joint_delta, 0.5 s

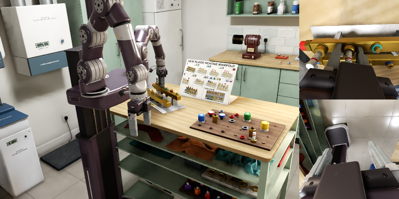R joints 13 15 18 128 0 18 -13, 329 -248 269, 0 0 -100, 0 -100 0, 94. L joints 102 59 25 60 0 36 -57, -38 669 115, 0 1 -100, 71 -71 -1, 39. Torso joints 908. Base. Camera 838 -1041 759, -47 80 -37, 88 48 -6

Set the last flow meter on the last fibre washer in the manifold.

R500500500500500500499500 L500419497547500536500500 B500500500
